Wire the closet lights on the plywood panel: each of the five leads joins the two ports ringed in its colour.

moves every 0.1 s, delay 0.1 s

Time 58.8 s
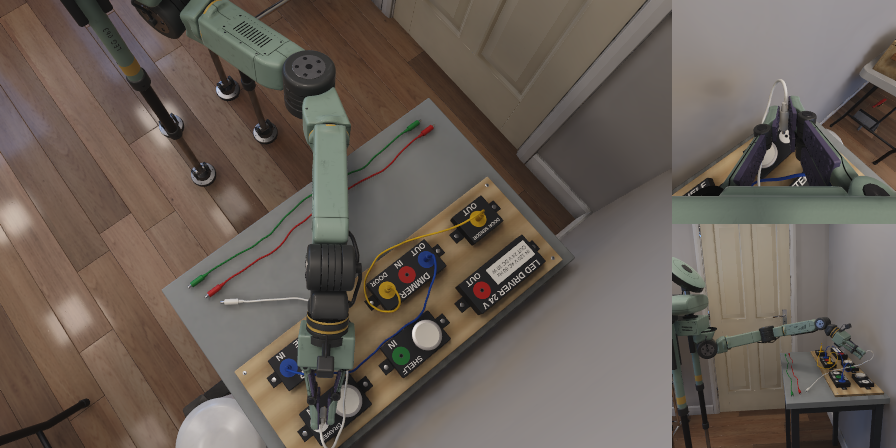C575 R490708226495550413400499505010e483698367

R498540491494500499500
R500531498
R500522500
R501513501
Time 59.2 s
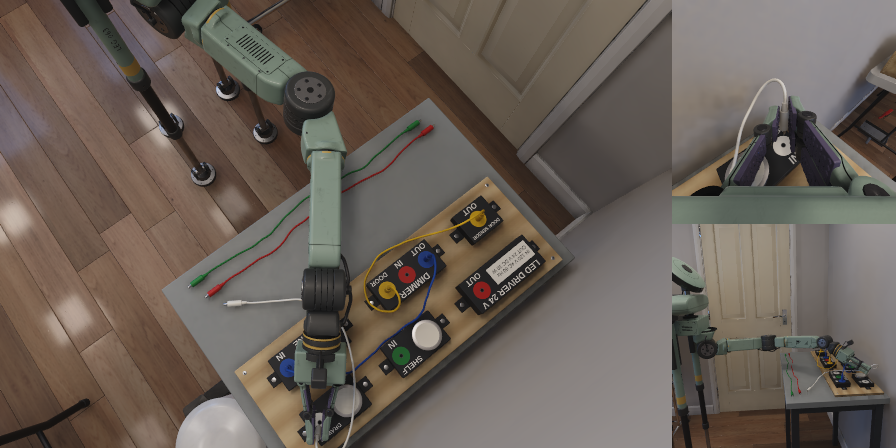C575 R488724220496541409400500505010e483710365

R500505501
R500502501
R500501500
hold
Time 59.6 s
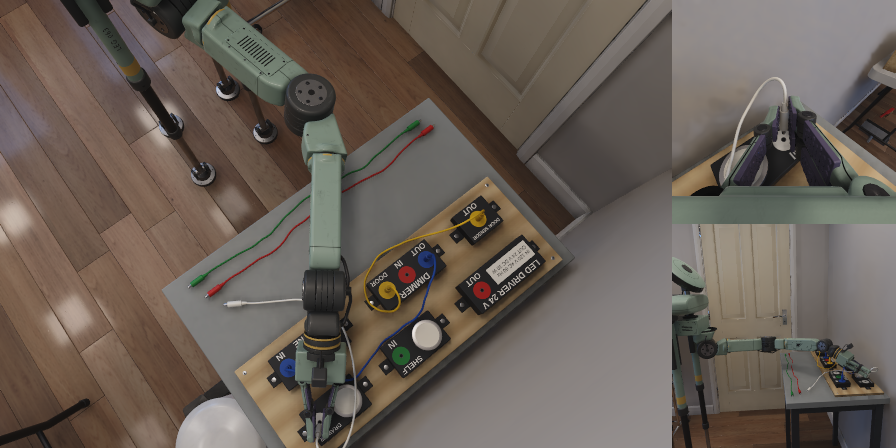C575 R488728220496541409400500505010e483711366

hold
hold
R500504501
R500508501
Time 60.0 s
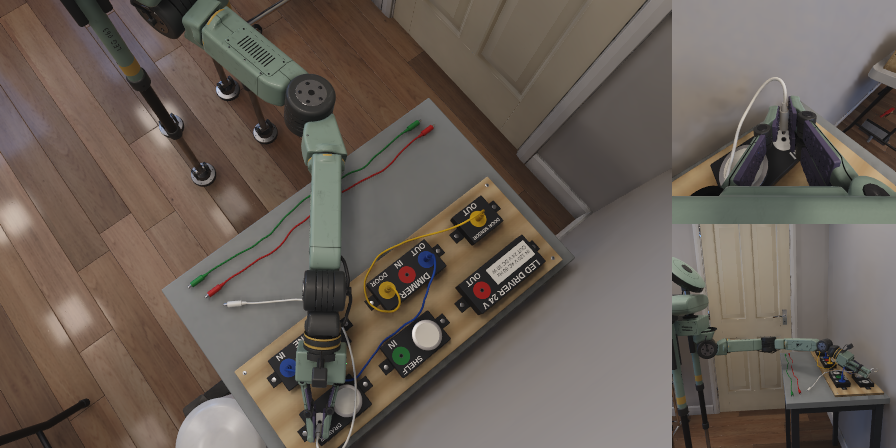C575 R488728220496541409400500505010e483711366

R500509501
R500508501
R500506500
R500505500
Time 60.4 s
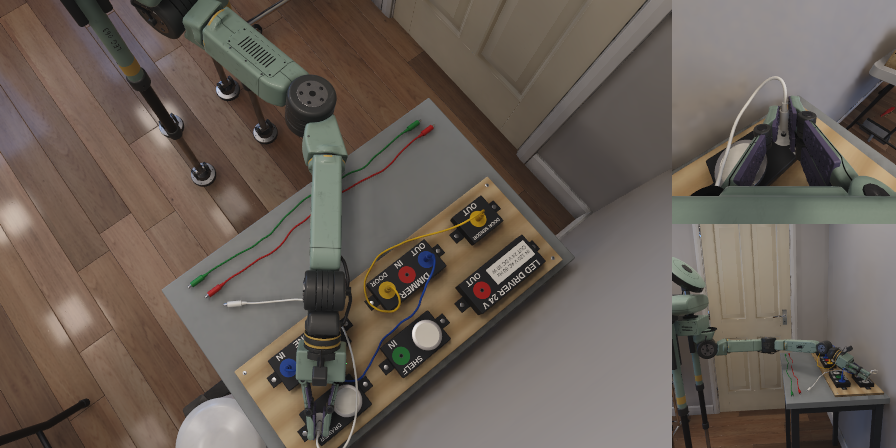C575 R488731221496541409400500505010e483713366

R501504503
R501503505
R501503507
R501504508
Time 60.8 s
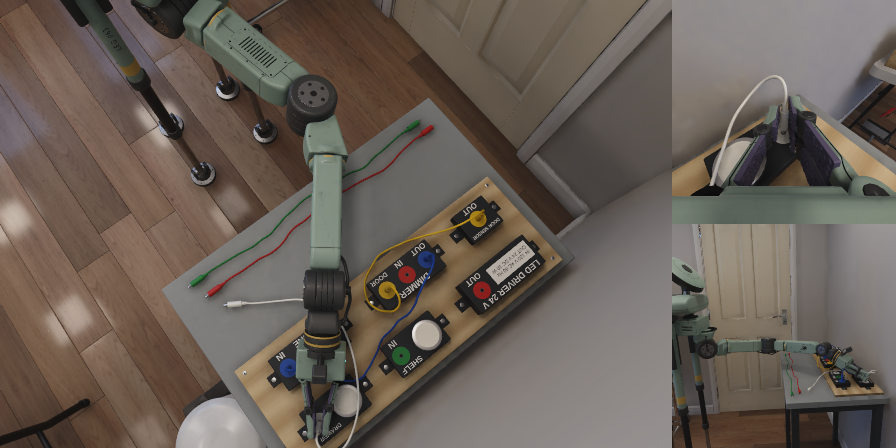C575 R488732221496540408400500505011e484714367

R501507505
R501511502
R500514501
R500515501
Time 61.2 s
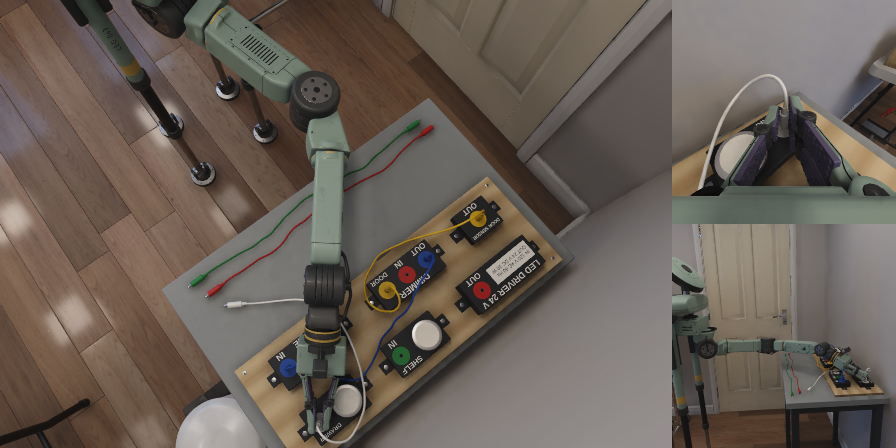C575 R488733223496539408400500505010e485715369

R500513500
R500511500
R500505501
R500499501
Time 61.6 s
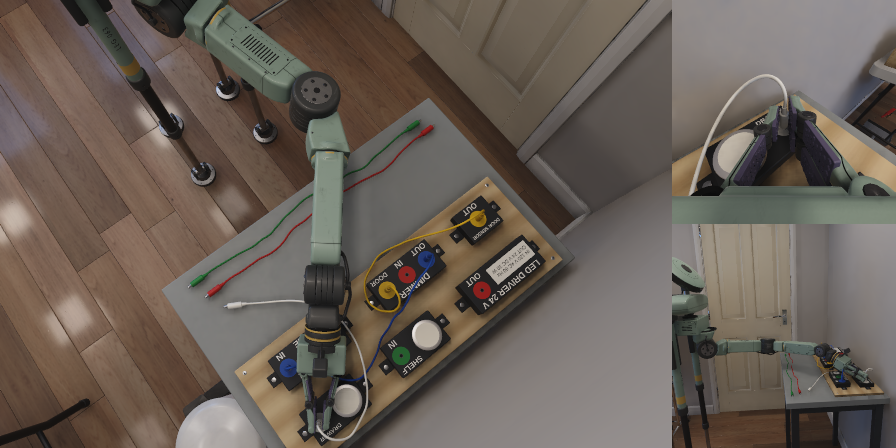C575 R488734223496538408400500505010e485715369

R500498501
hold
R500498501
hold
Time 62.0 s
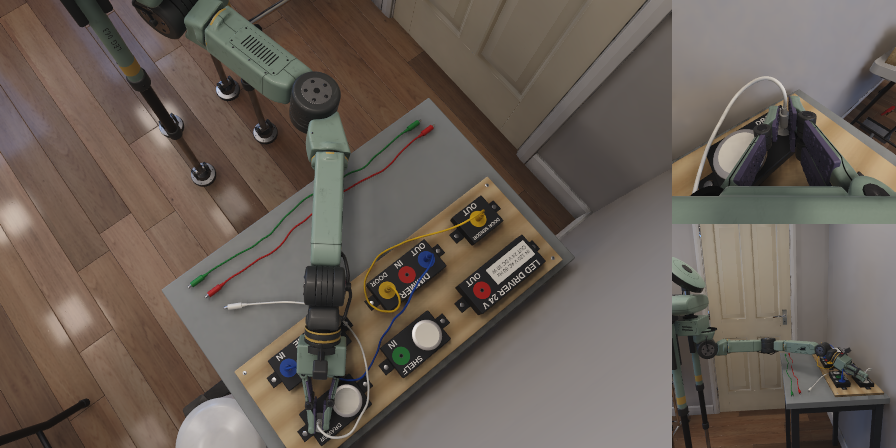C575 R488734223496541409400500505010e485714369

hold
R500499501500500500511
hold
hold
hold
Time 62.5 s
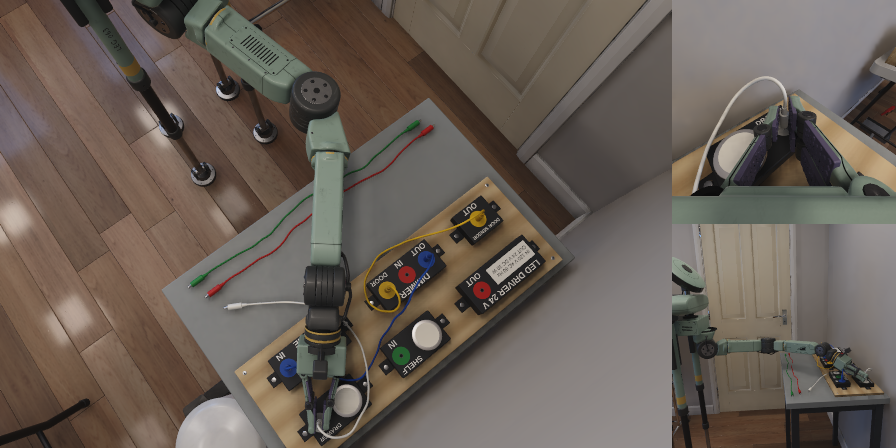C575 R488734223496541409400500505010e485714369

R500500501
R500499502
R500494508
R501485516
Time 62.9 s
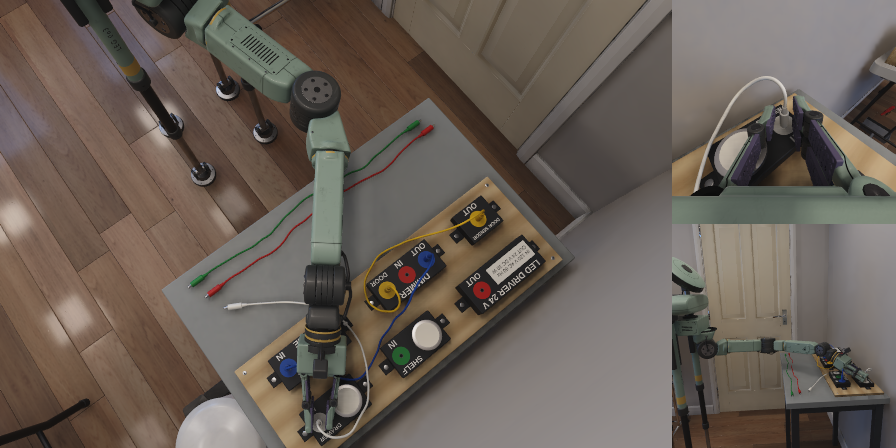C575 R488733223496541409400500505022e486714369

R500472522500499501500
R496462525502498501500e514478522
R490451527509490501500e507469512
R485444528515480501500e498453502
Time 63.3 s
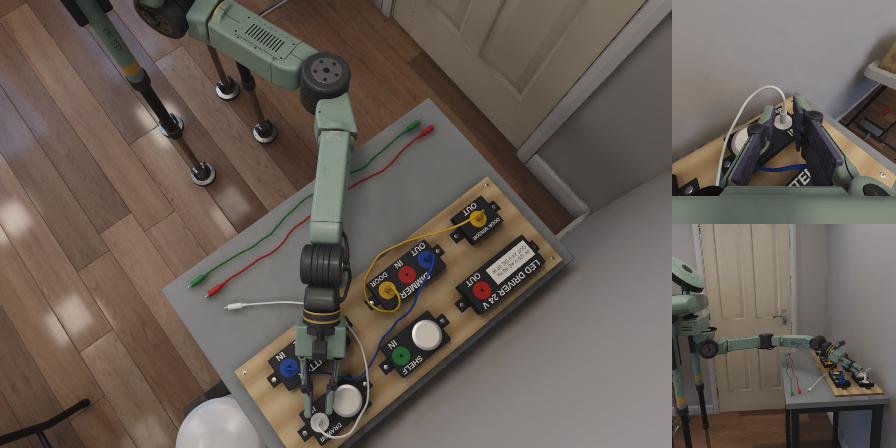C575 R488723232497541409400499503022e491708377

R480445527518474502500e486439489
R477453526519472504500
R472463527519471507500
R470471528518471508500
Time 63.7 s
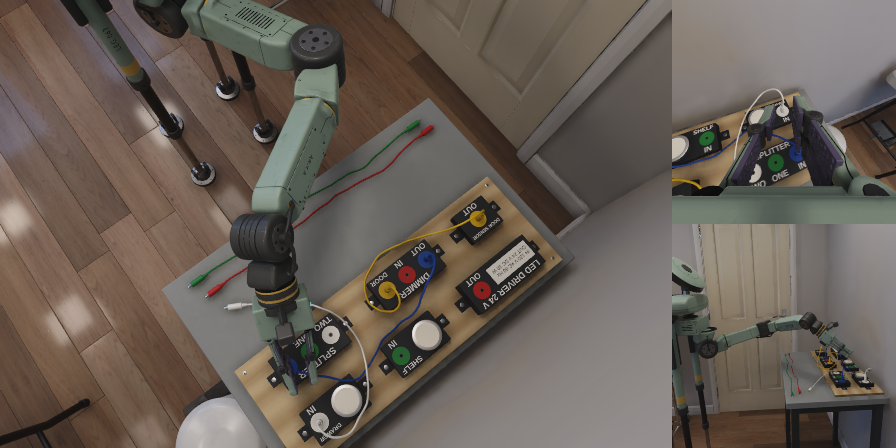C575 R481701244523562425405499470022e487686375

R467481529517471510500
R466491529516472512500
R465502529516472514500
R466511529515471515500
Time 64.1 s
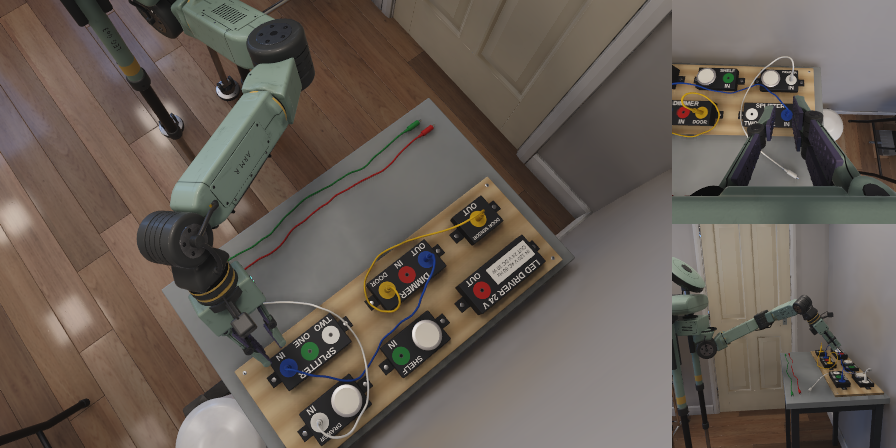C575 R468693256538581455425498434022e472671365

R469521527513471516500
R473530524511471517524e488508485
R477539520509472518500
R480545518507472519500
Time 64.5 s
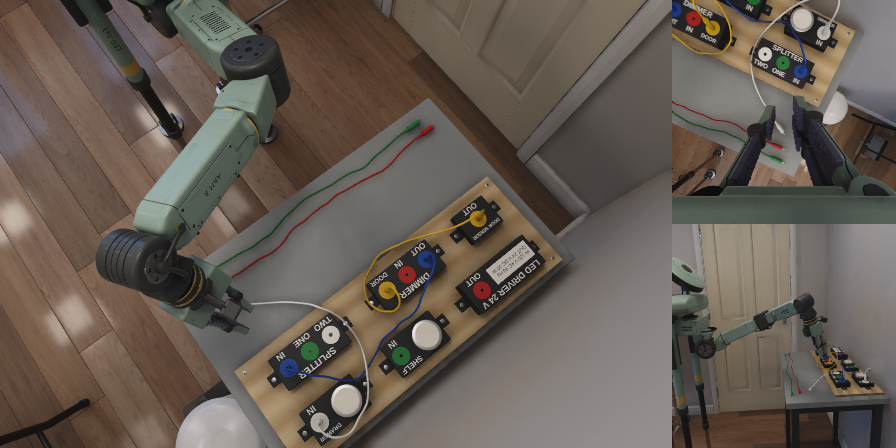C575 R455700267530594485458499409022e464671357

R485549514504473519500
R490550511502475518500e521524507
R493547507501479515500e519520509
R496542505501484512500
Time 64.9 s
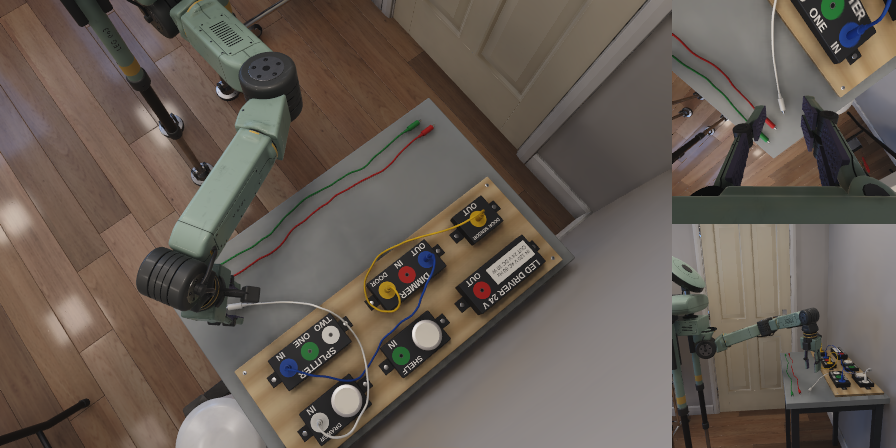C575 R449720273507600499496499400046e470682358

R498531502500490508500
R500523501500494505500
R499512500
R500505500
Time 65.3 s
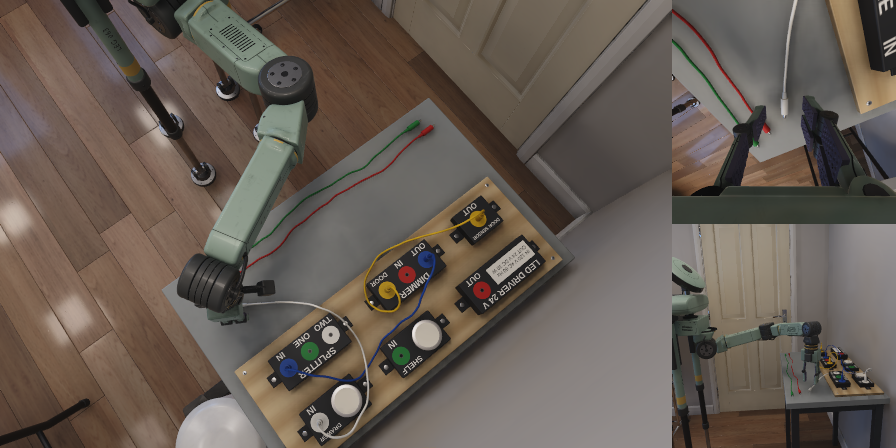C575 R448735275495600500514501401046e476689360

hold
R500500500
hold
hold
R501505500499500499476
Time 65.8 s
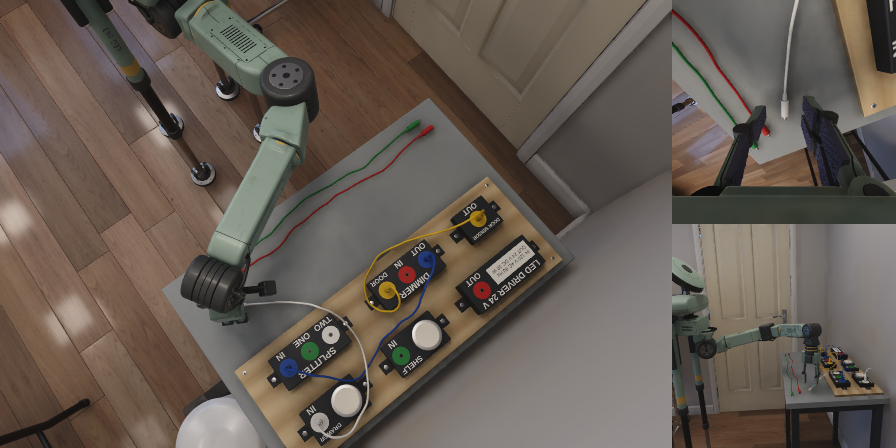C575 R448736275494600500514501401046e476690360

R502510500
R501513500
R500513500
R500512500
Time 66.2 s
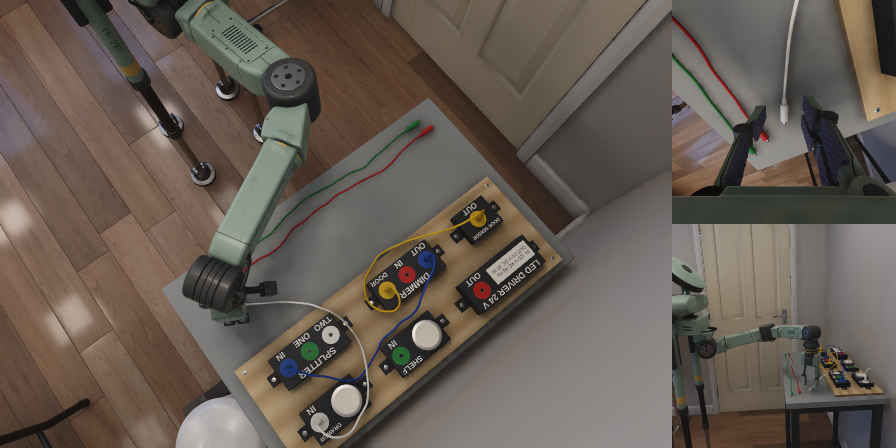C575 R448739275495600499514500401046e477692361

R501510500
R500507500
R500504500
hold
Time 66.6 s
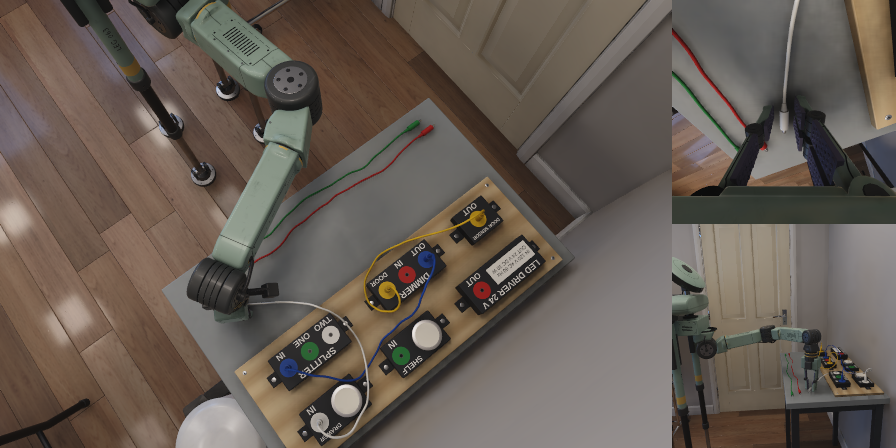C575 R448744275495600499514500401022e478694361

hold
R500500500500499500478
hold
hold
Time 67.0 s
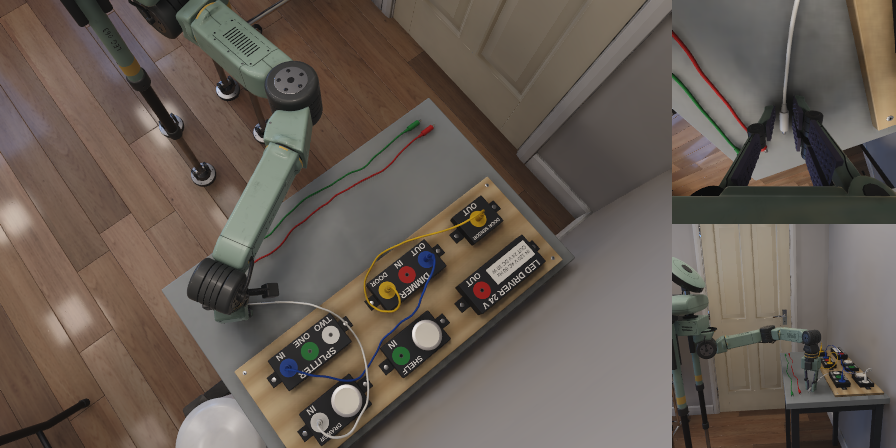C575 R448744275495600499515500401021e478694361

hold
hold
hold
hold
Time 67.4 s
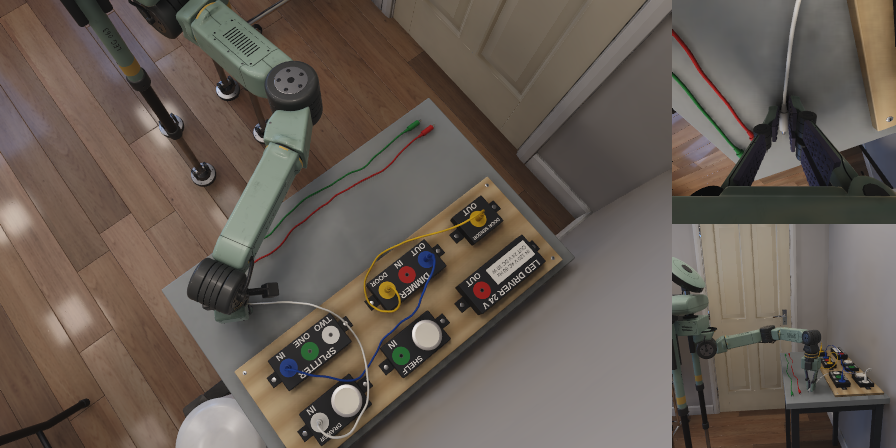C575 R448744275495600499515500401011e478694361

hold
R500489500500501499500
R501477500500502498500
R503462501501506493500
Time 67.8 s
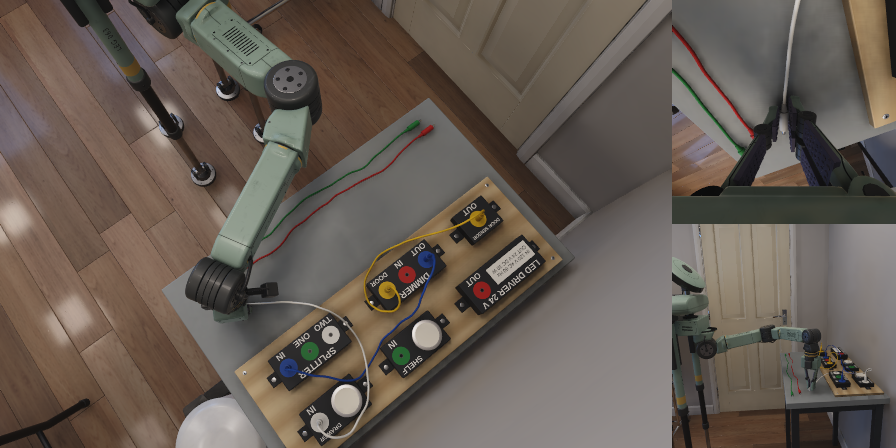C575 R448743275496600499515500401011e477693361

R507452501502509487500
R512441501501514481500
R519436500500517476500
R528437497498519473500
